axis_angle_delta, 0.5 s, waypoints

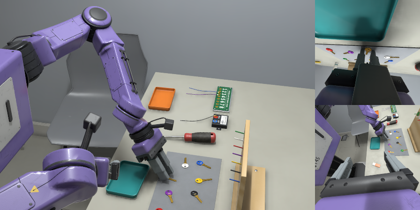R 380 -78 277, -18 81 -56, 98 18 -6, 94. L 477 240 21, 53 -13 -83, 24 97 0, 19. Camera 654 -720 827, -18 84 -51, 98 21 1

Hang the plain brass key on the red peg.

right position: 0.0 0.0 0.0
left position: 1.7 0.2 4.9; rotation: 0.64 -0.07 -0.77 28.3; gripper: 0.0
